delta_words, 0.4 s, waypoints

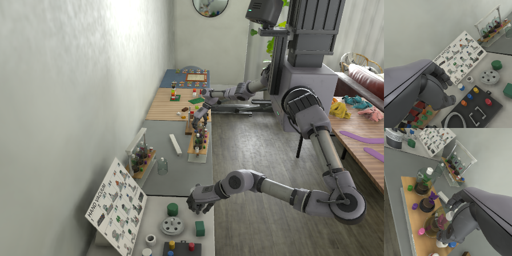R 69 934 1807, 1 100 -2, -84 0 -54, 58, tips 15 10 125, 24 84 126, 5 83 126, -12 43 56, -28 40 51. L 38 769 819, -16 99 5, 94 17 -30, 23, tips 15 -28 124, 22 -66 125, 5 -66 125, -11 -40 66, -27 -38 60. Base. Camera 1092, 1 46 89, 100 -1 0

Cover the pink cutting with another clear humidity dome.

R down 3 tipaway 0 open 1t501499500i500501500m500501500r500500500l500499501 L right 0 open 1t500500500i500501500m500500500r500500500l500500500 B500500500
